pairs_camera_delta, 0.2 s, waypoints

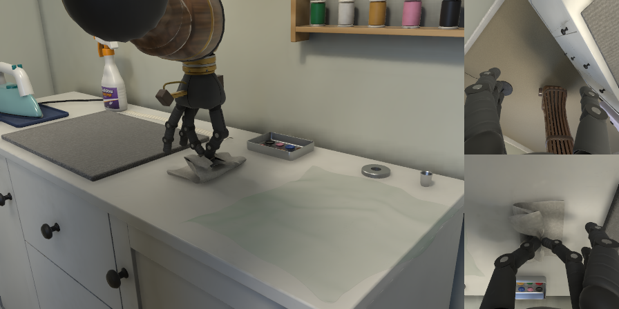R -52 -10 830, 4 94 34, -79 -18 59, 0, tips 0 -11 145, 23 77 145, 0 7 147, -23 77 145. L -689 -191 848, 4 94 34, 100 -5 2, 126, tips 0 76 145, 23 -74 147, 0 -74 147, -23 -74 147. Camera 314, -4 -94 -34

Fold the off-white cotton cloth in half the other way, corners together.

R: position x=+0 y=+1 z=+1 rotation rx=-0.1 ry=+0.0 rz=+0.0 thumb thumb_x=+0 thumb_y=+7 thumb_z=-3 index index_x=+0 index_y=+0 index_z=+0 middle middle_x=+0 middle_y=-11 middle_z=-5 ring ring_x=+0 ring_y=+0 ring_z=+0 | L: position x=-2 y=+1 z=+1
